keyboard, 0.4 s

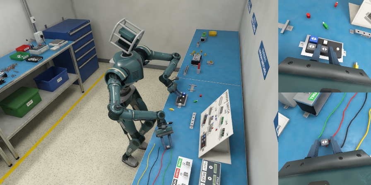R 124 1078 864, 21 74 -64, -95 0 -32, 37. L 285 1045 1372, 66 71 -25, -35 -1 -94, 25. Base. Camera 1101, -4 59 81, 100 6 0

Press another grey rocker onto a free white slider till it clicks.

L> r15 x11
